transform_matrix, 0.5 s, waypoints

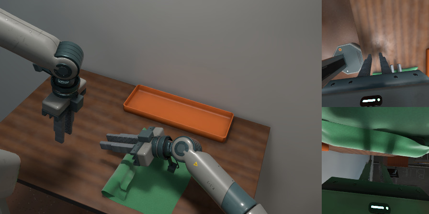R 604 40 72, 6 94 -33, -99 9 7, 28. L 517 132 150, 1 13 -99, 100 -7 0, 28. Camera -109 -301 909, 73 19 -66, 32 -94 8
right matrix: -0.091 -0.994 0.061 0.604 -0.320 0.087 0.943 0.040 -0.943 0.067 -0.326 0.072; gripper: 0.028
left matrix: 0.068 0.998 0.009 0.517 0.989 -0.069 0.129 0.132 0.129 0.000 -0.992 0.150; gripper: 0.028

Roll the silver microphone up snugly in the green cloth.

right matrix: -0.089 -0.994 0.058 0.602 -0.306 0.082 0.949 0.051 -0.948 0.067 -0.311 0.053
left matrix: 0.069 0.998 -0.002 0.528 0.998 -0.069 0.001 0.195 0.001 -0.002 -1.000 0.164
